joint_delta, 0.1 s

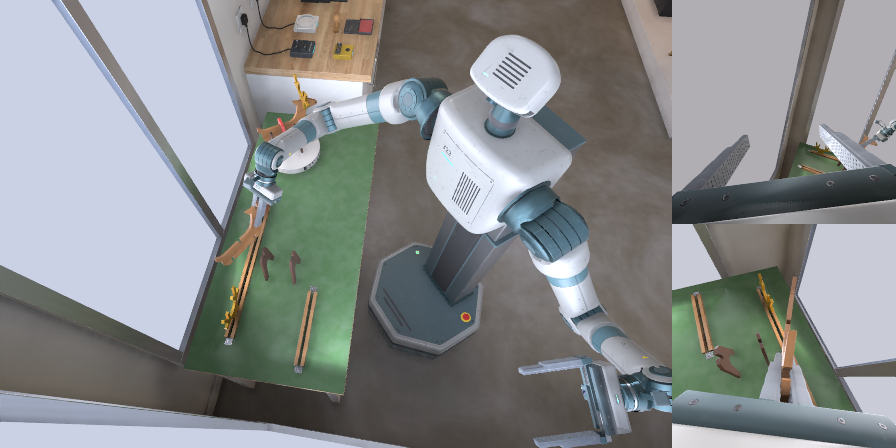R joints 22 47 -18 114 -129 84 10, 615 -354 220, 47 18 -86, 37 -93 0, 9. L joints -24 21 83 133 -65 79 -15, 300 498 466, 92 -39 -7, -34 -88 34, 128. Torso joints 855. Base. Camera 649 359 1340, -21 -44 -87, -87 49 -4

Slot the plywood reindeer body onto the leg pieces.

R522436469595365634736492 B500500500
